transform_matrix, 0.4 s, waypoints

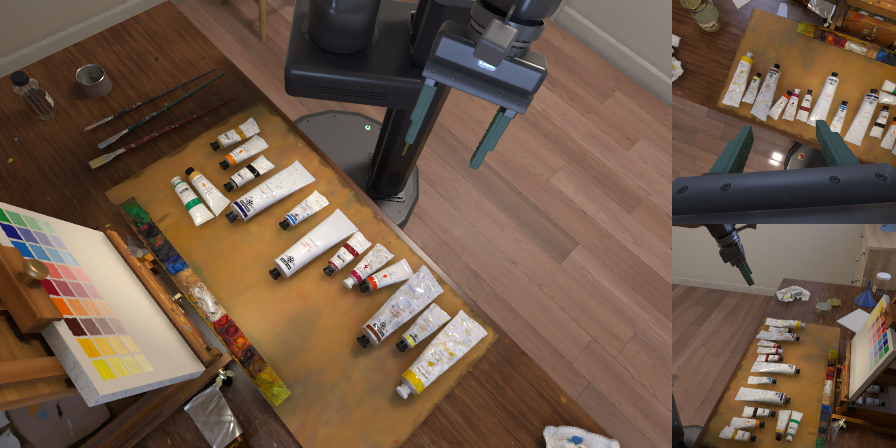R -70 474 336, 13 36 -92, 95 -32 1, 70. Camera 74 782 743, -5 -42 -90, -99 -7 9
matrix: 0.295 0.947 0.130 -0.070 0.876 -0.322 0.359 0.474 0.382 0.008 -0.924 0.336; gripper: 0.070

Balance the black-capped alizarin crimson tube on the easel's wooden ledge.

matrix: 0.505 0.857 0.103 0.004 0.788 -0.506 0.350 0.487 0.352 -0.096 -0.931 0.195; gripper: 0.027
